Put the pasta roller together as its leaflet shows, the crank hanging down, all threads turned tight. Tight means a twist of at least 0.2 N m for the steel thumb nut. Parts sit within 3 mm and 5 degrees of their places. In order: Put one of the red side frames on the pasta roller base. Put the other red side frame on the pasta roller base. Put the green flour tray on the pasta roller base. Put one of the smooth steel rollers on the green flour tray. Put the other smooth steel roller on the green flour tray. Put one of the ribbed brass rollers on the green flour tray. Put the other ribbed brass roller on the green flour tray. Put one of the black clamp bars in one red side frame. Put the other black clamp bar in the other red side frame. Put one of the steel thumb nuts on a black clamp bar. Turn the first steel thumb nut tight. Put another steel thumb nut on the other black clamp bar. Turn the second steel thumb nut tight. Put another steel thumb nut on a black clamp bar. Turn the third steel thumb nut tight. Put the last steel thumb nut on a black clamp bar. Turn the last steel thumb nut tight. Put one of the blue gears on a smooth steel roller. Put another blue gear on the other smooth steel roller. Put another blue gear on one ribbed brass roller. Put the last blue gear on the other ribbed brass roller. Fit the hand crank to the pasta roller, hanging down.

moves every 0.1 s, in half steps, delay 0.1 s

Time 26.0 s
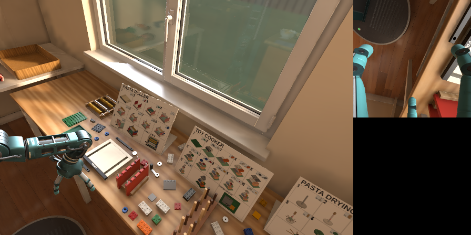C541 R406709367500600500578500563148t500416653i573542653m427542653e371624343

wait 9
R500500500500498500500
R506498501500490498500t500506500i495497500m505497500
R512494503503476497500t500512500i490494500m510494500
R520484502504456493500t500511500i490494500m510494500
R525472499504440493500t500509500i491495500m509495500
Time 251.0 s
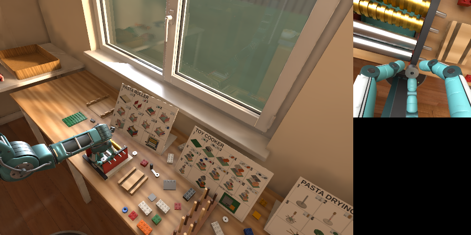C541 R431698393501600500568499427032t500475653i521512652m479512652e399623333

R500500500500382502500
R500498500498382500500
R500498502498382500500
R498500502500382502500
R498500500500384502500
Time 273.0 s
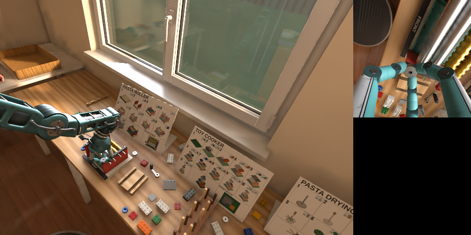C541 R431698393501600499578500562018t500480652i513507652m486508652e411609356

R495498495502560500500i477485484m523484484
R495498497502560500500i477485484m523484484
R495498497500560500500i477485484m523484484
R495498497500560500500i477485484m523484484
R495498497502550500500i477485483m523484483
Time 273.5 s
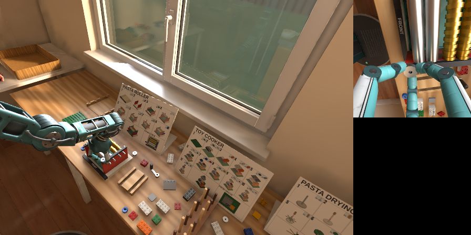C541 R431698392500600499599500513018t500479652i513508652m486508652e410614348

R498498500500500500500i476485483m523484483
Ri475484482m523484483
Rt500520490i474484482m523484484
R500498502i474484482m523484484
Ri474484482m523484483
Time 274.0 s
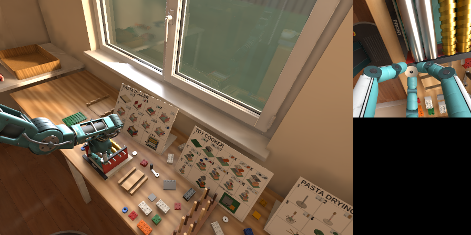C541 R431698392500600498600500509018t500481652i515508652m486508652e410614348

Ri474484482m523485484
R500498502502506500500t500526485i469480475m529481477
R500498502504514501500t500527484i467480473m530481475
R500498500504520501500i467480473m530481475
R500498502504522501500i467480473m530481475
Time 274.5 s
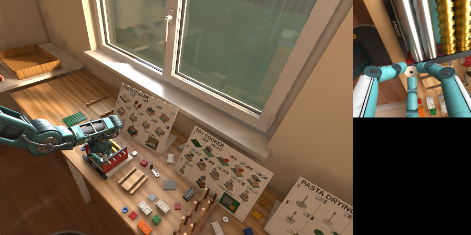C541 R431698392500600499600500504018t500481652i514508652m486508651e409615346

R500498502502518500500i467480474m530481476
Ri467479473m530481476
R502498502
hold
Rt500525486i468480475m529482478
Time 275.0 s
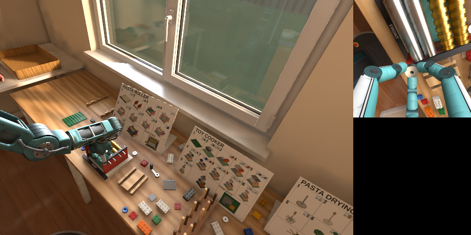C541 R430698392500600501600500493018t500481651i515509652m486508651e408616344

Rt500512494i483489490m515491491
R502498502500504500500t500499500i499500500m501500500
Ri501500500m499500500
R502498502500506500500t500499500i501501500m499500500
R500490500t500499499i502501499m500500499
R500476500t500498499i503502500m499501499
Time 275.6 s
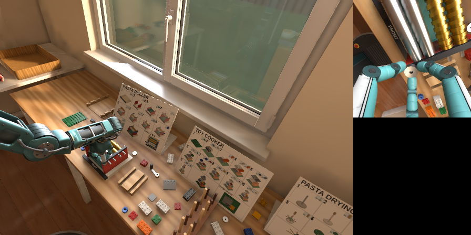C541 R431697392500600501600500490024t500478652i517510652m483510652e408617343

R500470500t500497500i503502500m498501499
R498474498i504502500m496502500
R498480498t500499501i503502500m496502501
R500480500
R500480500
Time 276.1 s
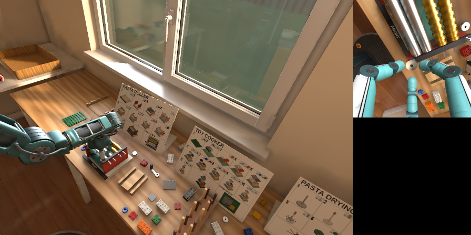C541 R431691392500600501600500490031t500475652i521512652m480512652e406618342

R500478500t500499500m499501500
R500478500
R500480500
R500484500
R500488500
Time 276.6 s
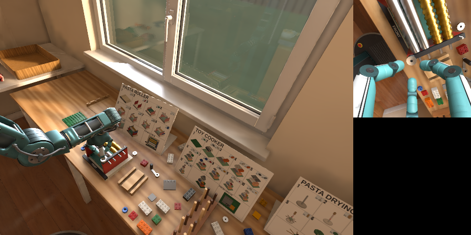C541 R431685392500600501600500490033t500475652i522512652m479512652e405619341

R500494500
hold
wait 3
R500498500
R502498500
hold
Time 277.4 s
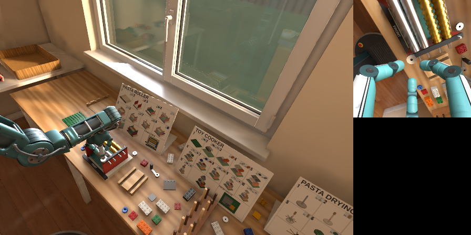C541 R431684392500600501600500490033t500475652i522512652m479512652e405619341

hold
hold
B504500500
B515500500
B529500500
R505504507 B542500499
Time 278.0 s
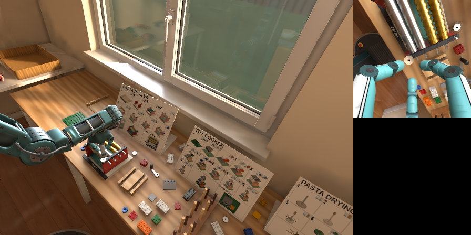C541 R434683396500600501600500490033t500475652i522512652m478512652e409619345

B552500499
B558500499
B560500500
B559500500
B553500499
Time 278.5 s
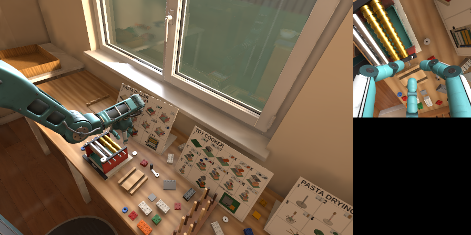C541 R455684421500600501600500490033t500475652i522512652m478512652e429618369

B543500499
B530500500
B516500500
hold
hold
